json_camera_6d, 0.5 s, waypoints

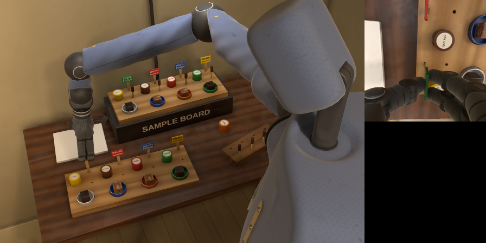R -348 117 1667, -7 80 60, 30 59 -75, 0, tips 0 -10 176, 15 12 178, -15 12 178. Base. Camera 1298, -4 -75 -66
{"arm": {"position": [-0.348, 0.117, 1.667], "rotation": [0.950, -0.125, 0.285, 0.302, 0.591, -0.748], "gripper": 0.000, "thumb": [0.000, -0.010, 0.176], "index": [0.015, 0.012, 0.178], "middle": [-0.015, 0.012, 0.178]}, "base": [0.000, 0.000, 0.000]}

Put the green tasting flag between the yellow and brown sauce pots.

{"arm": {"position": [-0.347, 0.127, 1.675], "rotation": [0.950, -0.126, 0.286, 0.303, 0.591, -0.748], "gripper": 0.000, "thumb": [0.000, -0.003, 0.173], "index": [0.015, 0.007, 0.176], "middle": [-0.015, 0.007, 0.176]}, "base": [0.000, 0.000, 0.000]}
